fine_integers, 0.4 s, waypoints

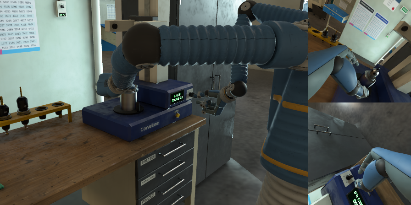R 671 -201 139, 99 9 -9, -3 -55 -83, 13, tips 26 48 198, 29 103 200, 11 70 109, -18 65 101. L 831 248 268, 30 -84 -46, -94 -35 3, 74, tips 26 -6 198, 26 -143 200, 11 -70 119, -19 -64 107. Camera -203 1181 636, 63 -71 -31, -75 -66 1
67085,-20081,13925,-17206,8372,-15030,1270,2586,4805,19808,2864,10350,19963,1122,6981,10874,-1827,6500,10066,83093,24762,26783,18682,-12755,11109,7399,2598,-630,19817,2631,-14265,19965,1058,-6972,11927,-1860,-6449,10660

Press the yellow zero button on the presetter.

65680,-15299,11156,-20521,5907,-14616,1451,2610,4702,19749,2847,10404,19964,1077,7183,11701,-1817,6472,10612,83129,24744,26766,18694,-12754,11107,7408,2608,-643,19821,2636,-14289,20002,1055,-6973,11942,-1859,-6449,10674
